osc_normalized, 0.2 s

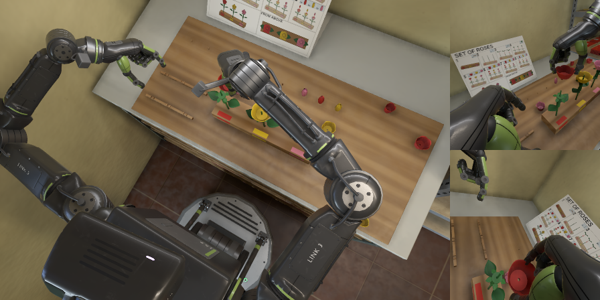R 494 119 258, -10 9 -99, 71 71 -1, 32, tips 14 13 124, 15 77 125, 6 44 69, -10 41 61, -21 40 56. L 417 318 269, -11 -53 -84, -95 30 -7, 45, tips 15 -6 124, 15 -87 126, 7 -44 74, -10 -40 66, -21 -40 59. Base. Camera 231 -142 1017, 12 22 -97, 49 -86 -14

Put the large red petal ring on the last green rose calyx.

[0.012, 0.063, -0.087, 0.000, 0.000, 0.000, 0.65, 0.000, 0.000, 0.000, 0.000, 0.000, 0.000, 0.000, 0.000, 0.000, 0.000, 0.000, 0.000, 0.000, 0.000, 0.000, 0.000, 0.000, 0.000, 0.000, 0.000, 0.000, 0.07, 0.000, 0.000, 0.000, 0.000, 0.000, 0.000, 0.000, 0.000, 0.000, 0.000, 0.000, 0.000, 0.000, 0.000, 0.000, 0.000, 0.000, 0.000]
